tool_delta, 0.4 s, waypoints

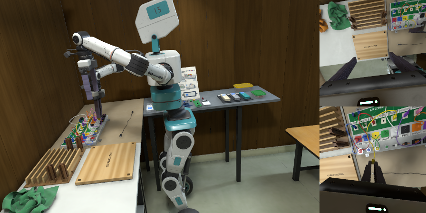R -448 530 1396, -4 99 -12, 27 13 95, 11. L -361 292 1098, 0 100 0, -5 0 100, 128. Base. Camera 1481, -4 34 94, 99 10 0

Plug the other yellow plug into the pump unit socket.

R575495516502557468495 L500500500 B500500500
